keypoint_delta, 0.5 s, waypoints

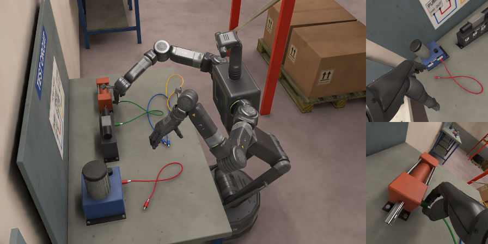R -379 1361 1676, -15 99 -3, -24 -1 97, 10, tips 12 34 124, 15 61 125, 4 57 125, -10 43 56, -22 42 51. L -54 1071 1072, 12 99 3, 97 -12 22, 96, tips 15 12 123, 21 -106 124, 4 -106 125, -13 -107 122, -28 -104 102. Base. Camera 2264, 1 67 74, 100 -1 0

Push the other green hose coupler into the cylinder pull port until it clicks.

R492501493491498506495499488t509542477i504477490m501479487r500499500l500500500 L498501500501499499501500499 B500500501
